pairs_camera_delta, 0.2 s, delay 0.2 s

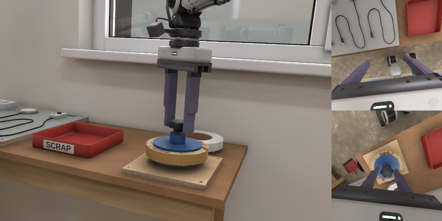R 29 29 677, -6 98 19, -59 -18 79, 57. L -478 -90 728, -6 98 18, 93 12 -36, 128. Base. Camera 253, 6 -98 -18

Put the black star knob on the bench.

R: position x=+1 y=+0 z=+0 rotation rx=+0.0 ry=-0.1 rz=+0.0 grip=-26
